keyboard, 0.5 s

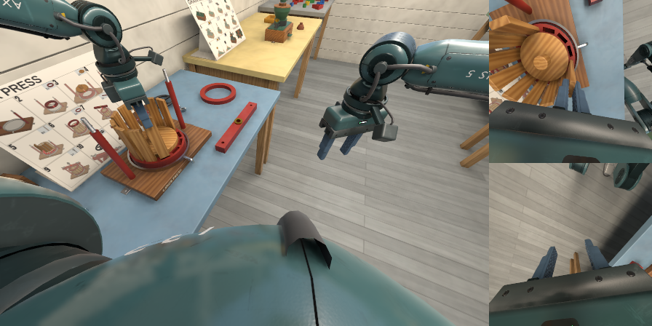R 219 321 300, -1 100 0, -97 0 -26, 54. L -261 299 387, 0 100 0, 57 0 -82, 9. Base. Head 14 51. Camera 1220, 0 77 63, 100 0 0

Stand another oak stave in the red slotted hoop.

L> a1 f28 x9
